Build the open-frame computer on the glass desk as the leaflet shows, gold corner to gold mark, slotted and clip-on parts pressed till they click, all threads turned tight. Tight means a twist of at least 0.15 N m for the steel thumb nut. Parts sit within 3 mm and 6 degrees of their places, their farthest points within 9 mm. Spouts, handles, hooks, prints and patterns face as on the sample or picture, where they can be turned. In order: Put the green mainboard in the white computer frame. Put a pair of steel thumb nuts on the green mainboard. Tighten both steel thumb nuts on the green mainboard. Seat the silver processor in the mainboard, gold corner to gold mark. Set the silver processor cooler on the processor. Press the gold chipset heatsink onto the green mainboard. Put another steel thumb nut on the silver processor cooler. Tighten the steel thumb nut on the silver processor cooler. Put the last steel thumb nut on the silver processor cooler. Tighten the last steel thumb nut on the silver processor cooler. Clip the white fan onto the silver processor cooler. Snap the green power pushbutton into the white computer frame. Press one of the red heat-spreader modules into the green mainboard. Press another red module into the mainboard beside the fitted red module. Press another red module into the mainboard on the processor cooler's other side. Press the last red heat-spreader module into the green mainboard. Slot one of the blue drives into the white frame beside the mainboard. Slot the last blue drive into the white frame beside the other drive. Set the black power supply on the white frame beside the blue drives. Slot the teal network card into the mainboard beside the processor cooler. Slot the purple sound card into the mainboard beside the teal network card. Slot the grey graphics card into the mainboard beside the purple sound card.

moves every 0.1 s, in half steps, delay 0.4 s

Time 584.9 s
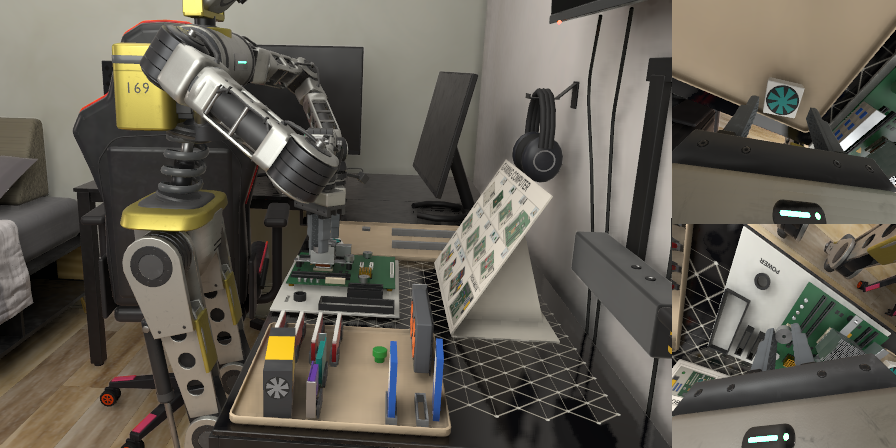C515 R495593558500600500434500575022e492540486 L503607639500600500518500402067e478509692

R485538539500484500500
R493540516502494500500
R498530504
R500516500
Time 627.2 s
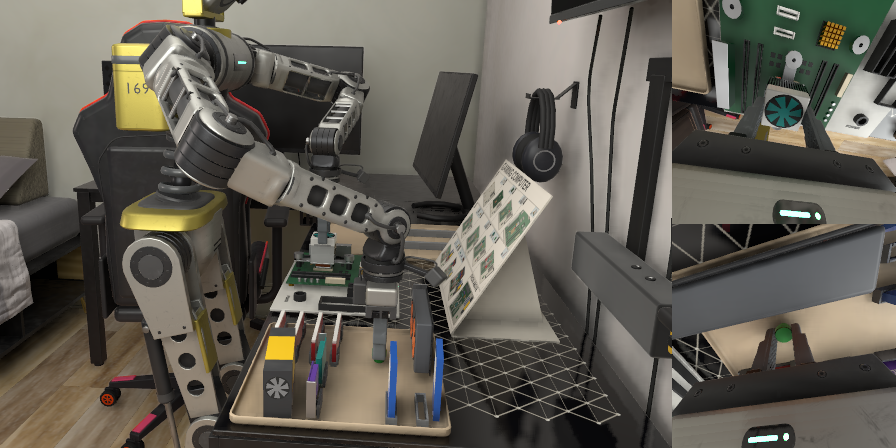C515 R523613479500600500491500400022e464528452 L498596585500600500492500400052e512517652

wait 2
L504500498
R500500500 L504502498500500500510
R500488500
R498472504 L502500500
R494458522 L500488500
R489452547 L500470502
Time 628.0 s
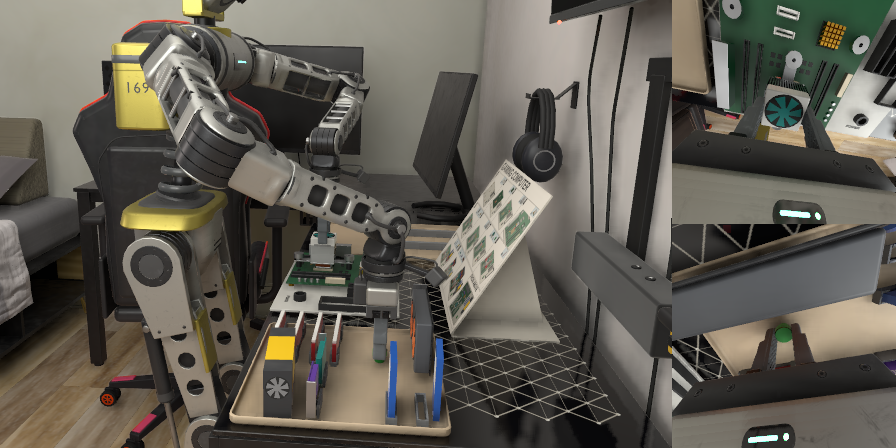C515 R523613479500600500491500400022e464528452 L498596585500600500492500400052e512517652

R480464581 L502448506500498500500
R470480608 L505432514500496500500
R459492621 L517442541500492500500
R451494621 L529464570502488500500
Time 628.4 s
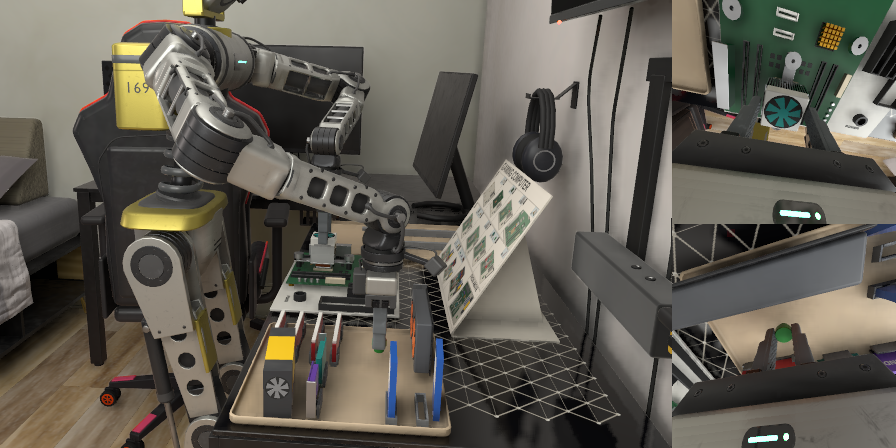C515 R522608481500600500491500400022e463526451 L499595585500600500492500400062e512516652

R436496614e526528530 L539486597500482502500
R424496607 L544498611500480502500
R417496602 L546504618500478500500
R415498598 L548506618502478498500
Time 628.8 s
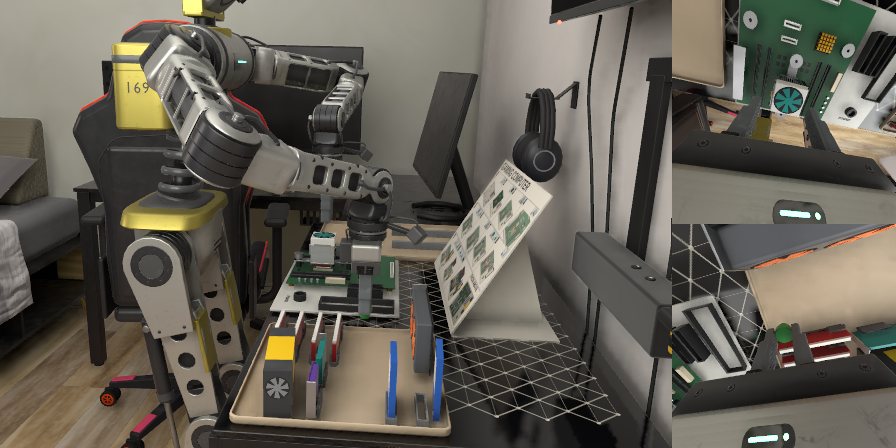C515 R516603502500600500491500400022e467529453 L501583589501600500495500400062e511509658

R426506583 L550504620502478500500
R441516566500498502500 L548504618500478500500
R465522542 L548504618500478500500
R485522519 L548504618502478500500
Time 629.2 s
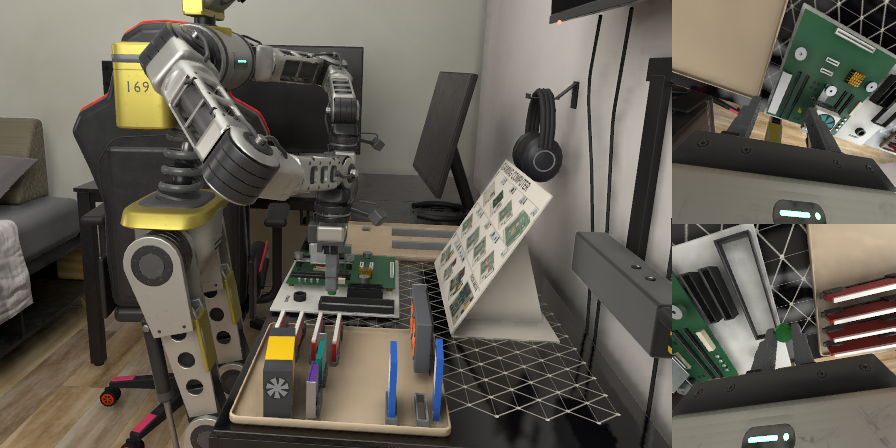C515 R501601526500600500492500400022e471536461 L509581612500600500509500400062e496504679

R496514504 L548504614502478500500
L543504603500480500500
L533504578500486498500
R500500500 L520502552502490498500
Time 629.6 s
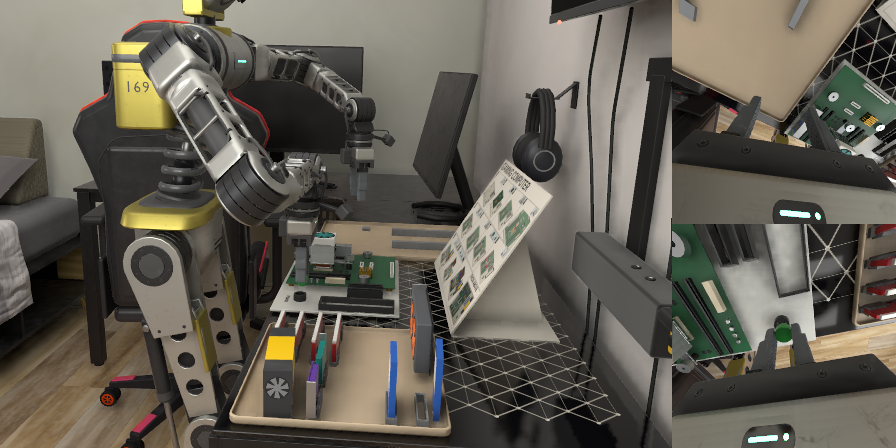C515 R488604540500600499493499400022e474545470 L520582638500600500526500403062e479503692

L510500525
hold
L500500500500500500500
hold
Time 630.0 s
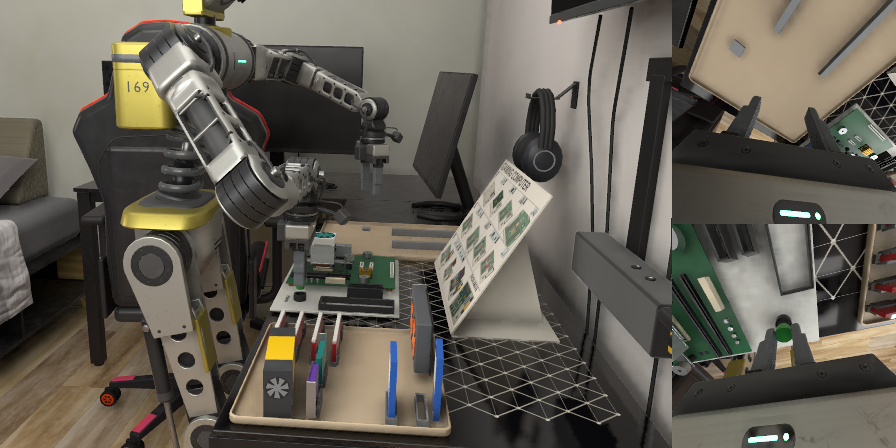C515 R487606541499600500492500400022e473546470 L528583659500600500539500408062e471503695

hold
R500504500500502498500
R500510500
R500512500
R500512500502500500500
R500512500
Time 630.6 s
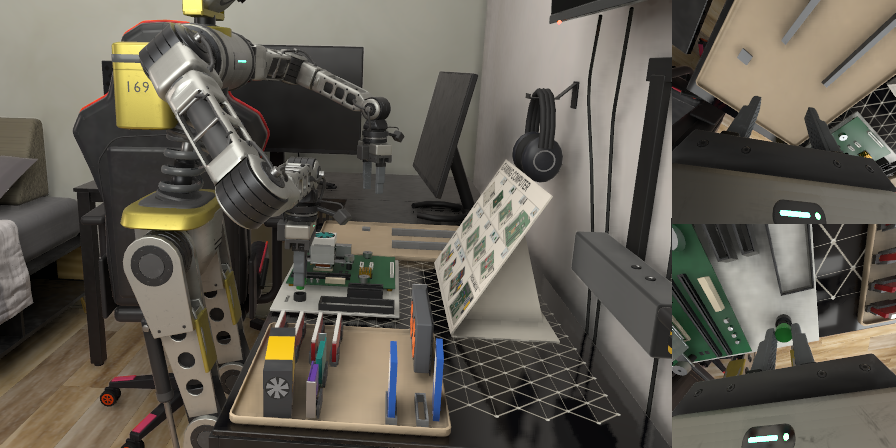C515 R487606541499600500492500400022e473546470 L530583663500600500541500409062e471503695

R498512500
R500512500
R500514500
R500508500
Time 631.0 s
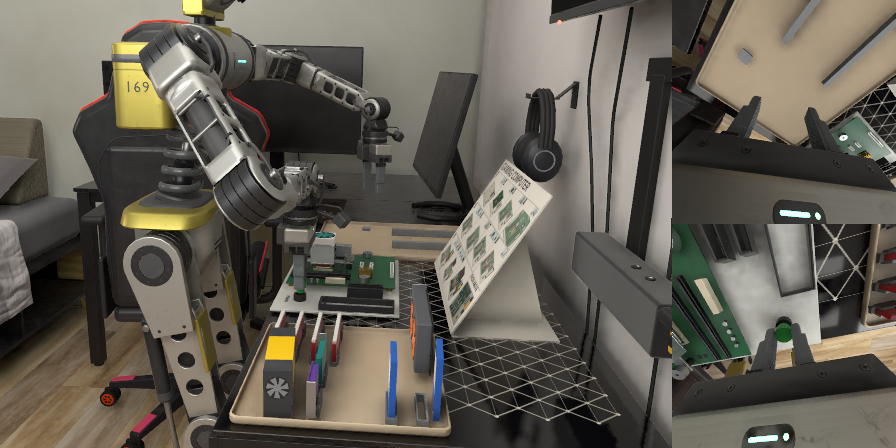C515 R487608541500600500492500400022e472547470 L530583663500600500541500409062e471503695

R500506500
hold
hold
R500508500
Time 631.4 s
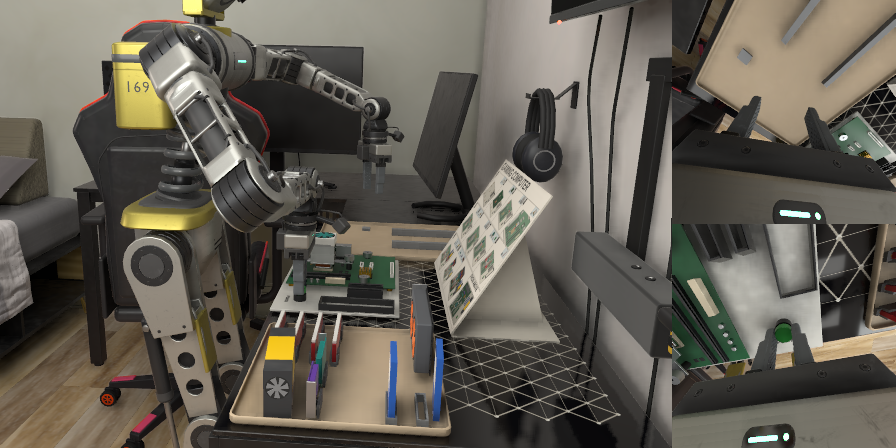C515 R487610541500600501491500400022e472548470 L530583663500600500541500409062e471503695

R500512500
R500520500
R500526500e502504502
R500530500 Le504494500
R500534500
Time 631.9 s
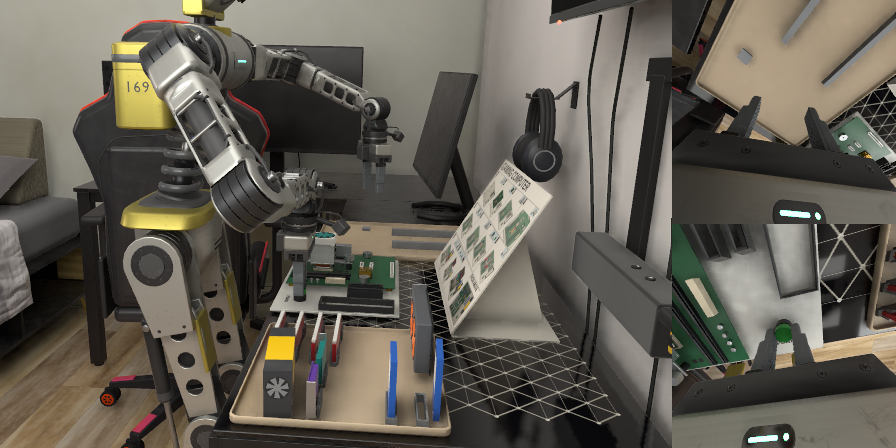C515 R487611541500600501491501400022e472548471 L529583663500600500541500409062e471502695

R500536500
hold
hold
hold
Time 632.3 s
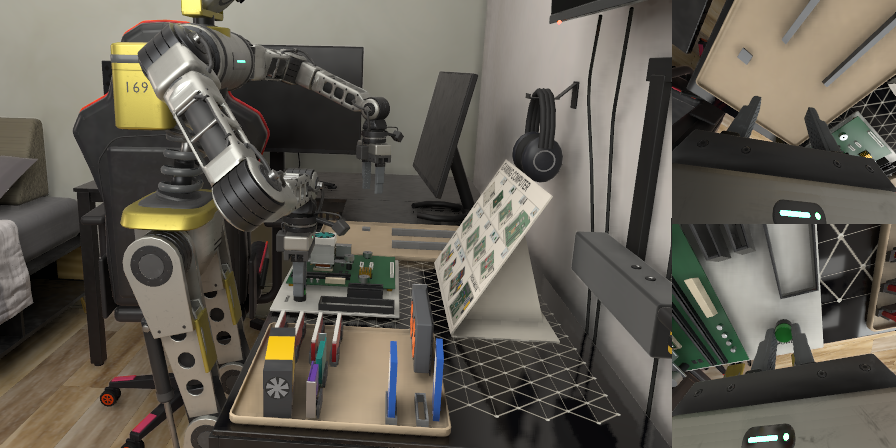C515 R487611541500600500492500400021e472547471 L529583663500600500541500409062e471502695

R500526500
R500518500
R500508500
R500500500
R502498500
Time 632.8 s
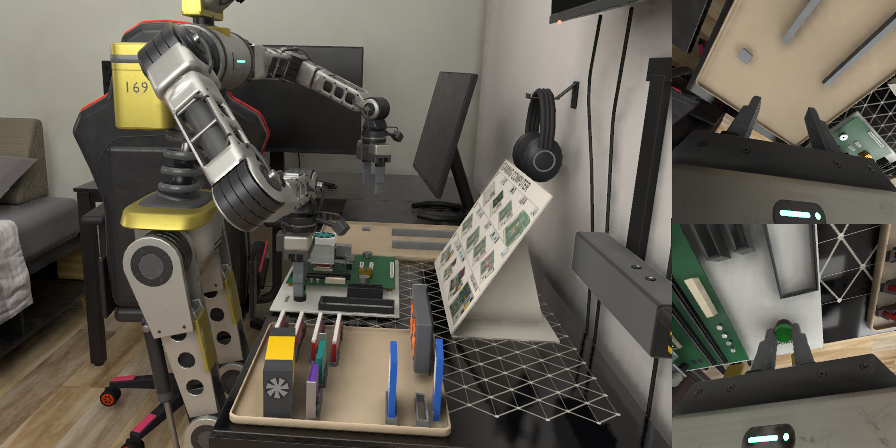C515 R487611541500600500492500400021e472547471 L529583663500600500541500409062e471502695

L500500500
hold
hold
hold
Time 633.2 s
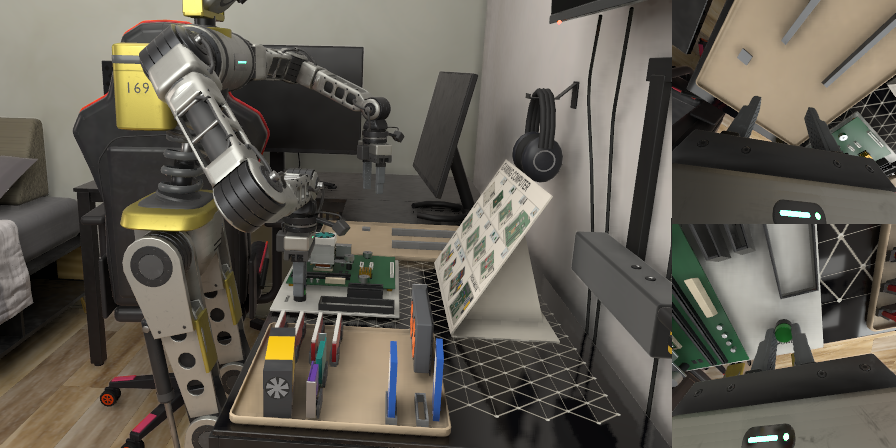C515 R487611541500600500492500400022e472548471 L530583663500600500541500409062e471502695

R502500500500500500510
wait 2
R498502500
R498500500
R498488500
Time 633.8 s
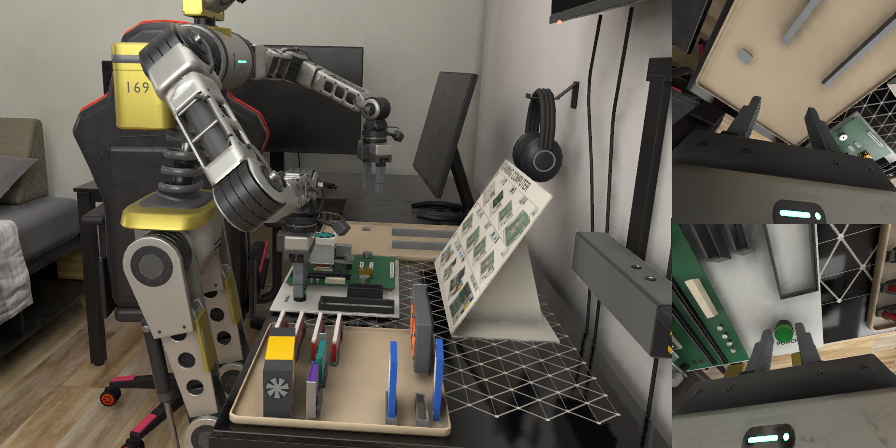C515 R487611541500600500491500400032e472547471 L530583663500600500541500409062e471502695

R500472498500502500500
R499456488500510500500
R496450474500524500489
R494462447500548500500
R489482423500572500500
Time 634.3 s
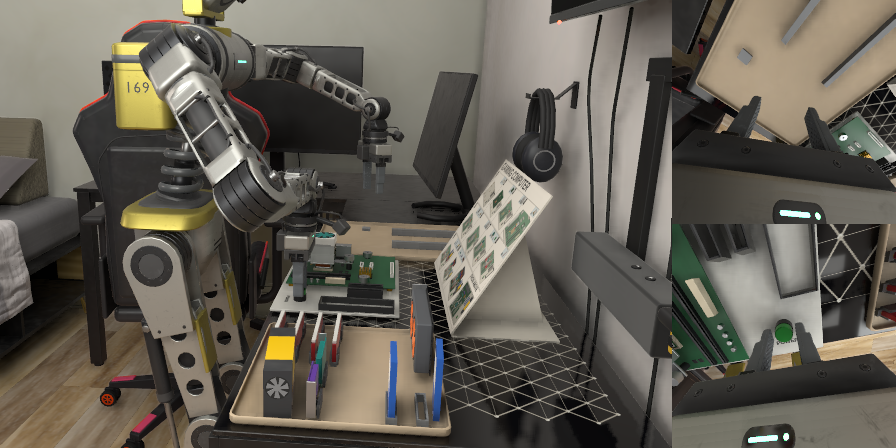C515 R487610541500600500492500400032e472547470 L530583663500600500541500409062e471502695

R487496405500586500500e427454429
R485502399500592500500e423442430
R485504397500594500500e420434438
R485504397500594502500e425426449
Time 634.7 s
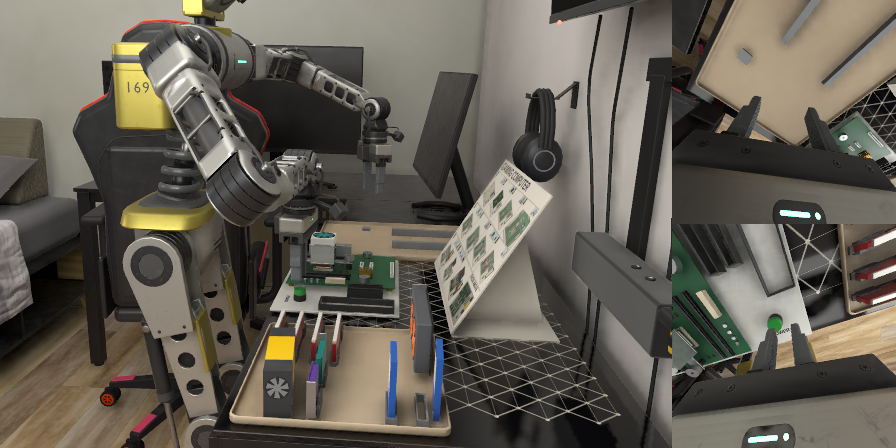C515 R487601535500600500472500404021e469543464 L530583663500600500541500409062e471502695

R487504399500592502500
R488504407498586500500
R491504431498564500500
R495502456500540500500
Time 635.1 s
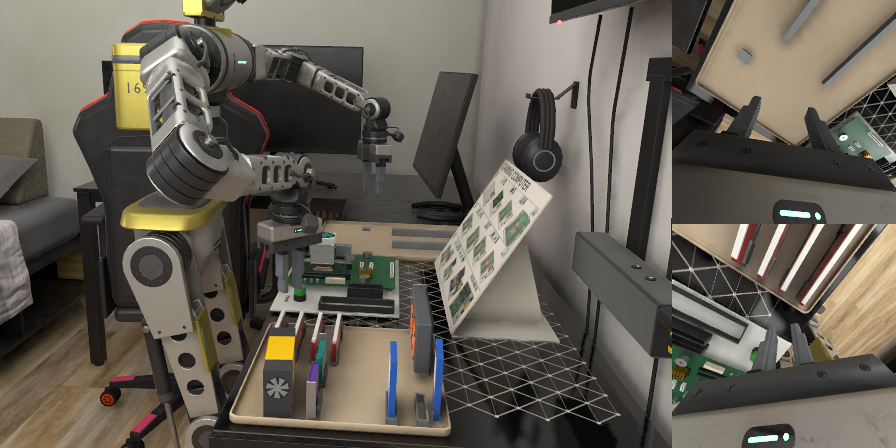C515 R484601514500600501419501442021e453532450 L530583662500600500541500409062e471502695

R498502478500520500500
hold
hold
hold
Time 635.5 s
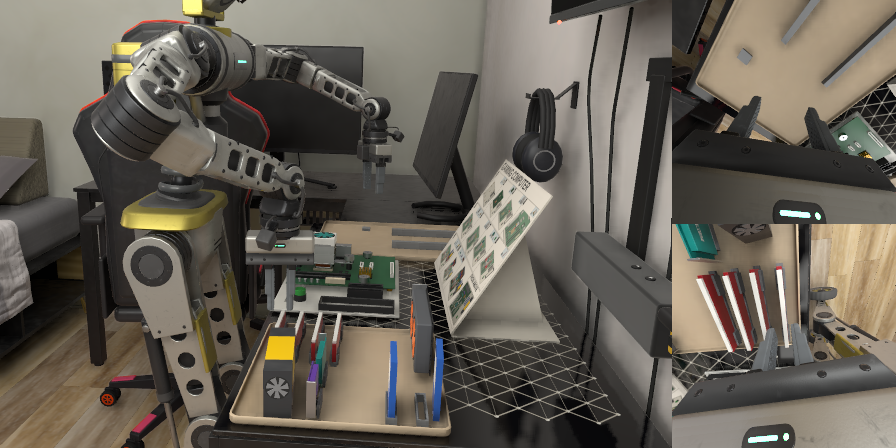C515 R481601494500600500400500498021e441517443 L530583662500600500541500409062e471502695

R500506502
R498514502
R498526502
R498534502
R500536502
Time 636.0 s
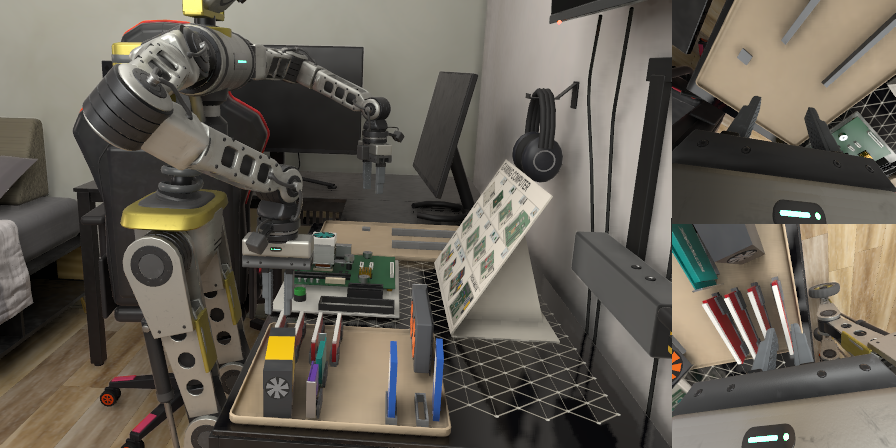C515 R481601492500600500400500508021e439514442 L530583663500600500541500409062e471502695

R500530500
R500520500
R500512498
hold
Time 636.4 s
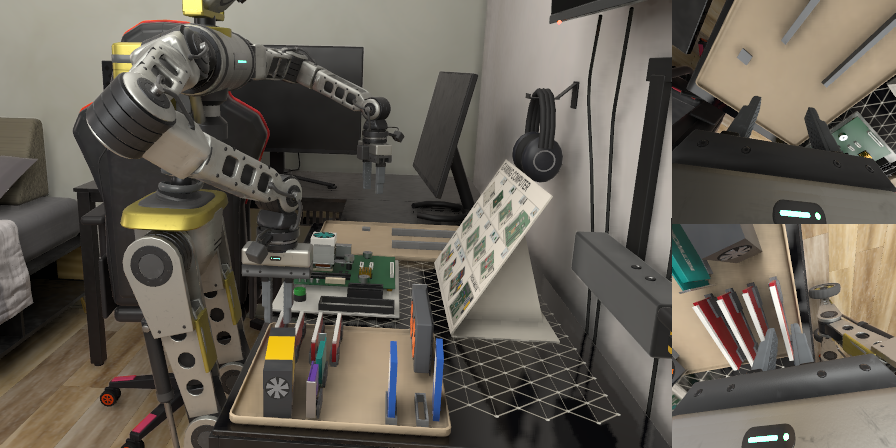C515 R481606492500600500400500507021e440518443 L530583663500600500541500409062e471502695

hold
R500500502500500500479
hold
R500500500
